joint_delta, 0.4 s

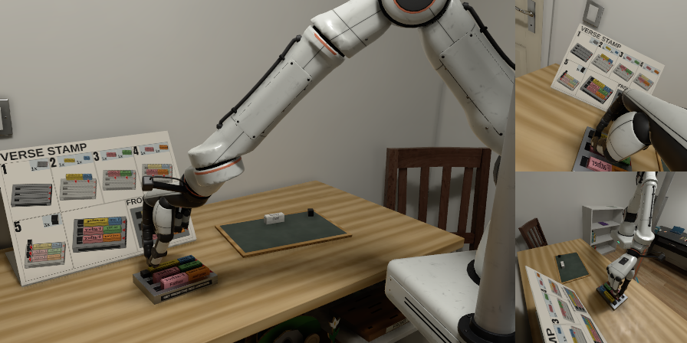R joints -65 33 105 -90 28 119, 415 593 81, 4 22 -97, 96 27 10, 3, tips 21 50 176, 23 83 177, 10 64 89, -15 61 80, -31 60 72. Torso joints 555. Camera -533 620 548, 92 -24 -29, -25 -97 2

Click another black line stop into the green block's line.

R504516493483454504497t503518494i502483494m500500500r500500500l501500500
